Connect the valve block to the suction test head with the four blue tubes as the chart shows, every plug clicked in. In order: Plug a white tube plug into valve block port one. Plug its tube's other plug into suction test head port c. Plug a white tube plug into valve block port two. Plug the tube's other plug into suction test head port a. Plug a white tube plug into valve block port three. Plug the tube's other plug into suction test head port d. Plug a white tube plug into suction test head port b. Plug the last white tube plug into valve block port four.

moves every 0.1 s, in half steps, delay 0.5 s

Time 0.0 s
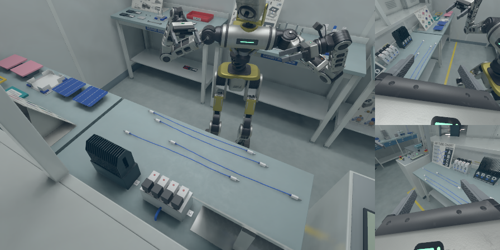C547 R499617501529534411407490465110e462665567 L599613460409539513525527593110e680649483

hold
B502500497
B506500487
B511500474
B516499462
R498500500 B522499451
L496500499 B526499441
R498502500 B530498432
B532498427
B534498423
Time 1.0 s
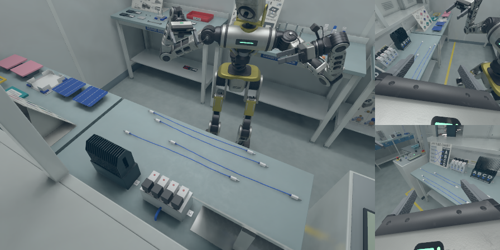C547 R494617503523534409405490472110e462665571 L591613455410539519531527591110e673649473

R500500500 B534498422
L500500500 B534497422
B533497425
B530498430
B527499438
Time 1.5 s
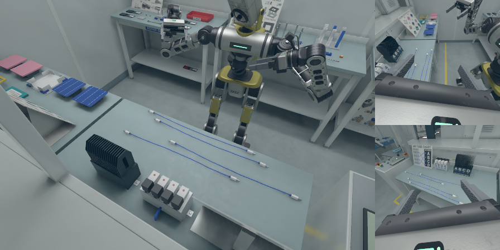C547 R477617512500534406401490496110e463666586 L559613442418539541553527580110e643649438

B523499447
B519499458
R500500500 L502500500 B513499470
B507500482
R502498498 L504500499 B505500497
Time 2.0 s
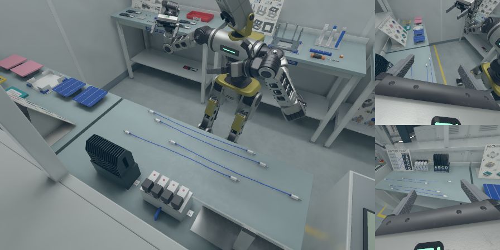C547 R462617527475534409403490523110e468666601 L522613437432539562573527563110e603649411

B513500515
B528501534
R495502493 L497502494 B542502549
B547502555
B543502550
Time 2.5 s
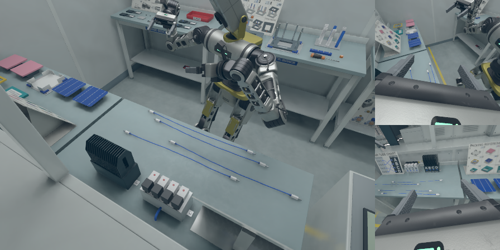C547 R458617532467534412406490531110e471665606 L509613437438539567578527556110e587649404

R502500502 B531501536
B515501517
R503498506 L501498506
hold
hold
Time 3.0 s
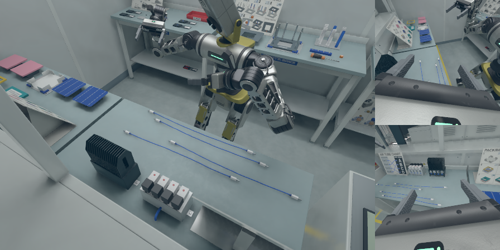C547 R444617500481535408402490516110e445665576 L511613415428539557568527568110e593649396

R498502498
hold
hold
R501502496500498498500 L501506494500496498500
R501506492501496496500 L500514484503488494500
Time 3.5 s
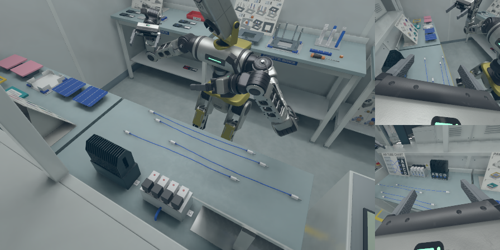C547 R443617495484534407401490513110e441665570 L512613412426539555566527570110e594649394

R502510484501492494500 L502526468505478491500
R505516478501488490500 L504536454508468485500
R506522473502484486500 L508548441513458482500
R509524467502484484500 L514556431513452480500
R511524465502484484500 L520560428513448478500
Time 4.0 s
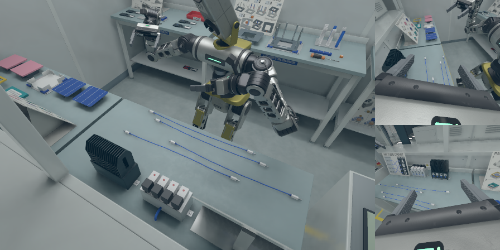C547 R443618494486535407401491512110e441666570 L511614410425540552564525573110e596649394

R511526465502484482500 L526560427513446478500
R513526467502484482500 L530558429513446480500
R515524466503484480500 L536556430513446480500
R517522466503486480500 L540554433513446482500
R519522466503486480500 L544554433512444484500
